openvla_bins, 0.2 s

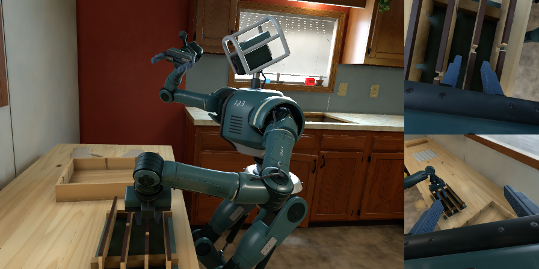R -135 -269 1119, -48 48 -74, -87 -38 32, 110. L -147 230 787, -13 73 67, 98 2 17, 36. Base. Camera 1250, 6 -97 -22

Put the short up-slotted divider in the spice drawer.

128 128 128 128 128 128 255 128 138 130 127 128 129 82 128 128 128
